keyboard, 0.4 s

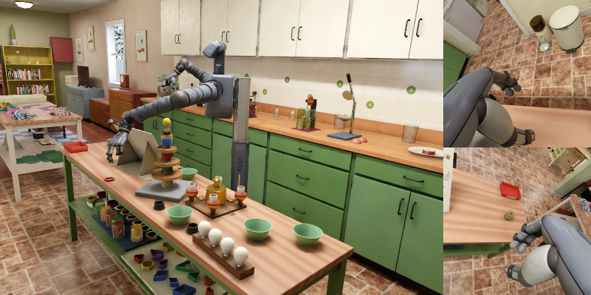R -372 221 2403, 0 100 0, -99 0 -12, 25, tips 15 27 125, 24 66 125, 6 67 125, -10 41 66, -22 39 59. L -529 506 1626, 0 100 0, 31 0 95, 67, tips 15 -6 125, 24 -87 125, 6 -88 126, -10 -40 66, -22 -39 59. Base. Camera 663, 1 26 97, 100 -3 0

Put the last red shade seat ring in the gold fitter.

R> x1 L> a25 f29 w33 e15 x1
